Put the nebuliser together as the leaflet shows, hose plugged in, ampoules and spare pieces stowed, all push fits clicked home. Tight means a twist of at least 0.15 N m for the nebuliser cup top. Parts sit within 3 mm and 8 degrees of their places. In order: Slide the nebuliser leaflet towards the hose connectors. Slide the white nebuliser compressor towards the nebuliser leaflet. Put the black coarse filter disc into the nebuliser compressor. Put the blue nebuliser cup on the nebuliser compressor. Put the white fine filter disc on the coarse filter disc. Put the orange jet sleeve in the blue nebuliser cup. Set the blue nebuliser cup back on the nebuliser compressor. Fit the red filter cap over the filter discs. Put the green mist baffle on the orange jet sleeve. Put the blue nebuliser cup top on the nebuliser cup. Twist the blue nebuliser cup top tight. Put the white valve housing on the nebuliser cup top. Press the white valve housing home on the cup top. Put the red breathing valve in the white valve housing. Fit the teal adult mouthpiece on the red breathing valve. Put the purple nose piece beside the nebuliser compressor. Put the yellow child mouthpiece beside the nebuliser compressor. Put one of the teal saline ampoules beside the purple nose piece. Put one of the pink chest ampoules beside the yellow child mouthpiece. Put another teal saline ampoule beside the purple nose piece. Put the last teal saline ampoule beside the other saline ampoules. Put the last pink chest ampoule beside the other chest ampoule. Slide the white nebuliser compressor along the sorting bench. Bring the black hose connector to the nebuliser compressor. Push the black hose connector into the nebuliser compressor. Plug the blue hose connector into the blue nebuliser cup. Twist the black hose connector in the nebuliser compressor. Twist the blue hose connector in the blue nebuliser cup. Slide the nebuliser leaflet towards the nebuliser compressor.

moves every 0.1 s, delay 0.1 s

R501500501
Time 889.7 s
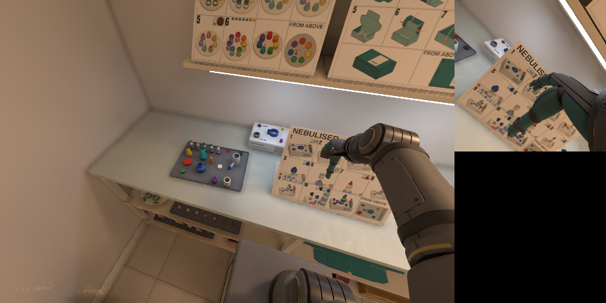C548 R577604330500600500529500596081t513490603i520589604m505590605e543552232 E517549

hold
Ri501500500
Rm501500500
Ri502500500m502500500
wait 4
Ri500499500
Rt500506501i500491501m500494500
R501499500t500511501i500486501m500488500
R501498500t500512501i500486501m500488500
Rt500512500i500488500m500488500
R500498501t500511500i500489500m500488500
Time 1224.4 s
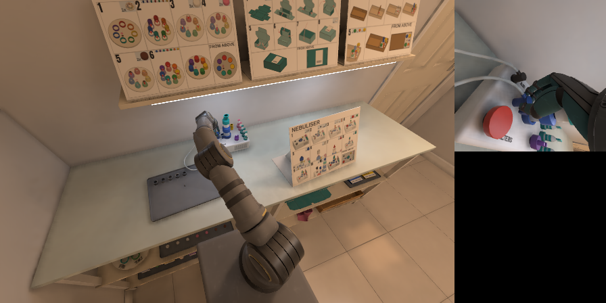C549 R485657423534594502494500600008t515528604i521551606m505548605e489590323 E481549

hold
hold
R500501500
Rt498512496i498491497m500496498
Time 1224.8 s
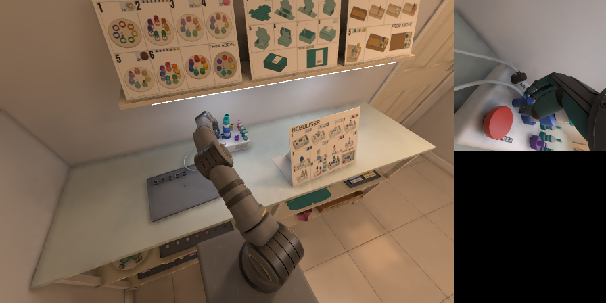C549 R485658424534594502494500600009t513528604i521550606m505548605e489590323 E481549

Rt500503499i499498499m500499499
R501500500t500499500i500501500m500501500
Rt500499500i500501500m500501500
R500497500t500498500i500502500m500502500
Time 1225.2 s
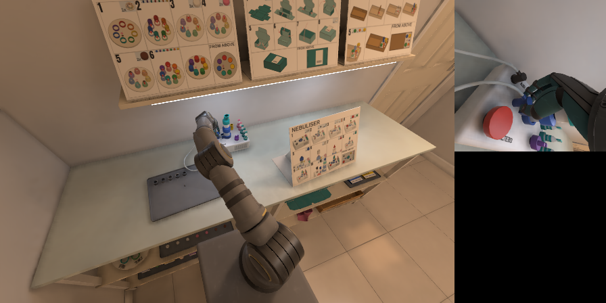C549 R485658423534594502494500600011t513527604i521552606m504549605e489590323 E481549

R500492500t500498500i500502500m500503500
R500486500t500493500i500508500m500509500
R501482500t500492500i499508499m501511500
R501483500t500495500i499506499m501508500
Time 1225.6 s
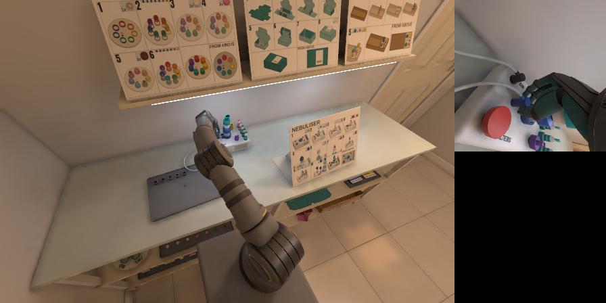C549 R485657423534594502493500600016t513524604i521554606m504552605e490589322 E481549

R501488500i499502500m501503500
hold
hold
hold
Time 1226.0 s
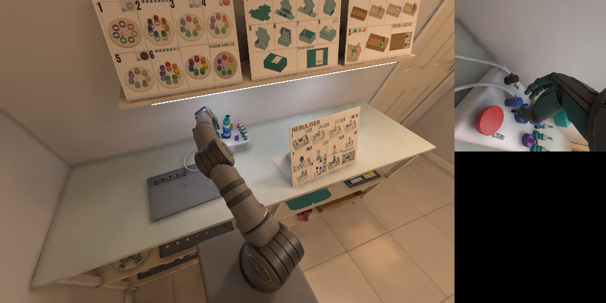C549 R485652423534594502493500600030t513518604i520561605m505560605e490587322 E481549

hold
R501491492500496501500i500498499
R502482483499492502500t501507499i499495499m500497499
R506473468498487503500t500502500i500499500m500498500
R512468456497483504500t501508499i499497500m500496500
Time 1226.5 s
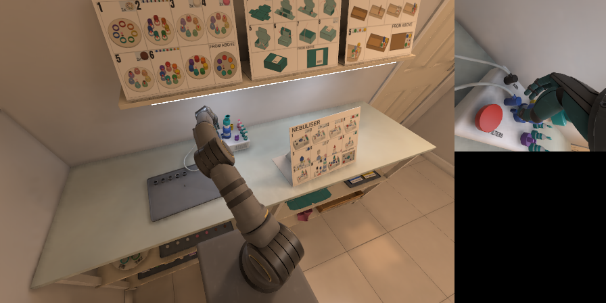C549 R485650422533594503490500600027t513519604i520558605m506560605e490583320 E481549

R522465448495481506500t500498501i500501501m500500501
R532463447494482507500i500501500
R543462452492485507500
R550462458492488507500
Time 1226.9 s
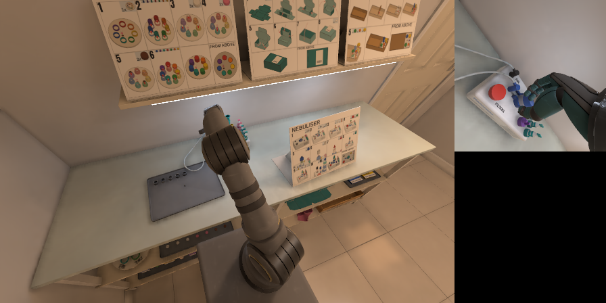C549 R491639408527596505472502596023t513522604i520558606m506558605e500563309 E481549

R557462467492492507500
R562463474492495507500
R566465480492499506500
R568466485492501506500
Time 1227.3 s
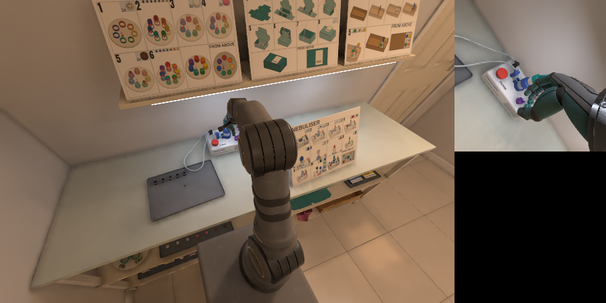C549 R504629397520598501462506592026t513520605i520559605m506558605e517552300 E481549

R569467490492502505500
R570468493492503505500
R571468496493503504500
R571469497494504504500
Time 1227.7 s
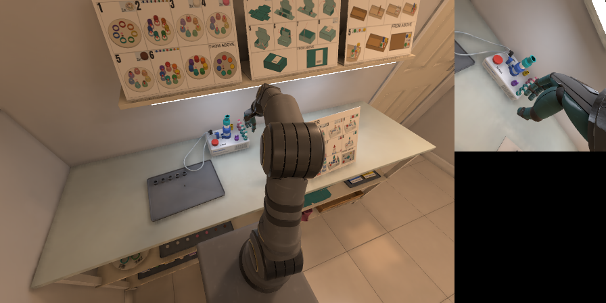C549 R527618391513599492462512592026t513520605i520559605m506558605e524550296 E481549

R571470498494504503500
R571472498494503503500
R570475498495502502500
R567481497496500502500
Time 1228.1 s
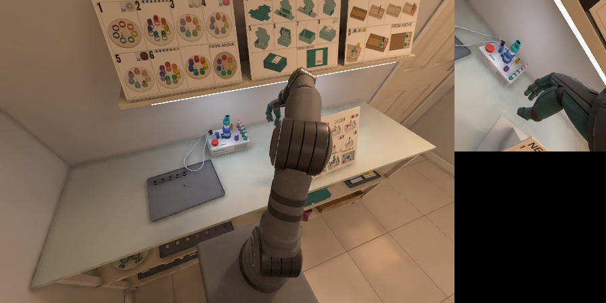C549 R549608390509599485465517592026t513520605i520559605m506558605e529552301 E481549

R556493496497499501500
R543505495
R527515496498498500500
R514519498
